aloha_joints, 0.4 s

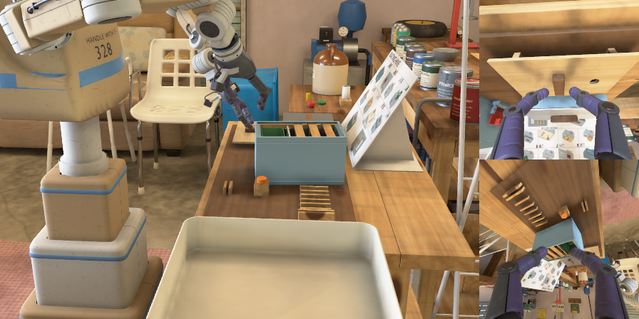R joints 113 43 -104 108 -53 12 10, 452 -157 266, 26 48 -84, -88 47 0, 37, tips 0 -27 146, 0 26 146. L joints 87 65 -122 119 -28 -42 34, 419 360 61, 57 -1 -82, 1 100 0, 32, tips 0 25 146, 0 -24 147. Torso joints 529. Base. Camera 530 -1413 608, -8 93 -35, 100 8 0
[1.518, 1.128, -2.136, 2.079, -0.494, -0.730, 0.586, 0.26, 0.000, 0.025, 0.146, 0.000, -0.024, 0.147, 1.969, 0.759, -1.814, 1.887, -0.921, 0.209, 0.169, 0.29, 0.000, -0.027, 0.146, 0.000, 0.026, 0.146, 0.529, 0.000, 0.000, 0.000]

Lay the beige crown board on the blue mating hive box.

[1.457, 1.079, -2.136, 1.992, -0.405, -0.721, 0.544, 0.26, 0.000, 0.025, 0.147, 0.000, -0.024, 0.147, 1.969, 0.759, -1.813, 1.888, -0.921, 0.210, 0.170, 0.29, 0.000, -0.026, 0.145, 0.000, 0.026, 0.147, 0.529, 0.000, 0.000, 0.000]
